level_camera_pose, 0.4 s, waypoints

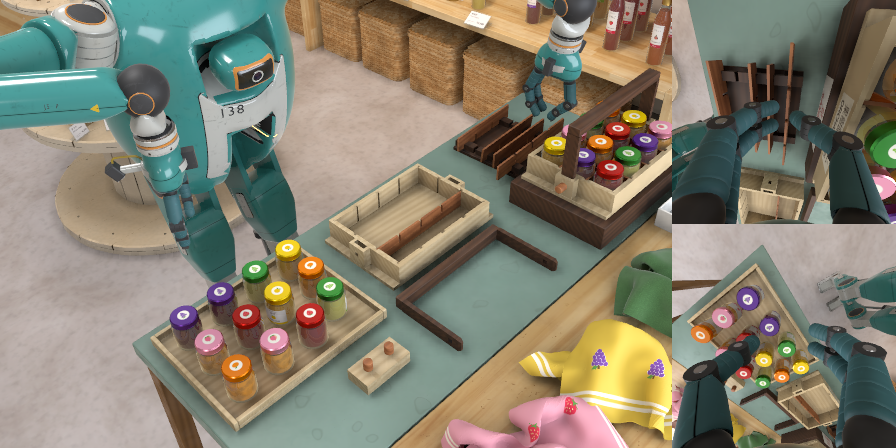R -297 717 860, 1 100 0, -20 0 98, 54, tips 0 -36 145, 12 35 146, -12 35 146. L 350 812 1254, -10 99 9, 69 13 -72, 11, tips 0 15 145, 12 -13 146, -12 -13 146. Base. Camera 1711, -5 65 76, 100 8 0
R426679465501600500480500598054t500500500i500500500m500500500 L587703564490599509569513428011t500500500i500500500m500500500 B500500500

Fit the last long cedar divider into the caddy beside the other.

L587717564489599510568515429011t500499500i500501500m500501500
